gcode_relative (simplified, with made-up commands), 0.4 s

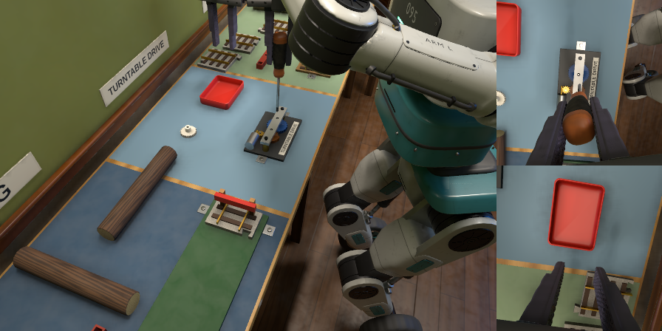R 500 -320 929, 0 0 -100, 92 -40 0, 40. L 371 -76 1023, 0 0 -100, -99 17 0, 29. Base. Camera 450 640 1455, -1 -68 -73, -100 3 -2

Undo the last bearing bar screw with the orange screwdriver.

T2 G91 G1 X-7.4 Y-16.1 Z-1.2 A-0.1 B-0.2 C-45.6 S0.1
